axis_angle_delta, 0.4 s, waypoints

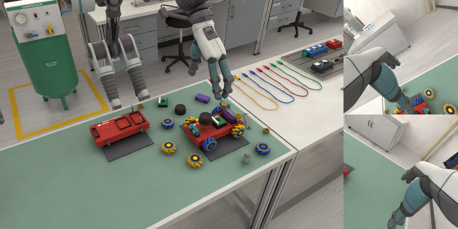R 510 -605 254, 4 3 -100, 100 -1 4, 119, tips 21 -14 152, 30 130 154, 6 130 155. L 830 -28 337, 0 0 -100, -100 0 0, 119, tips 22 14 152, 30 -130 154, 6 -130 154. Base. Camera 1369 -455 780, -67 38 -64, 50 86 -1

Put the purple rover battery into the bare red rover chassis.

right position: 12.0 0.5 -4.5; rotation: 0.54 -0.81 -0.24 27.7
left position: 0.1 0.1 -0.1
base: 0.0 0.0 0.0
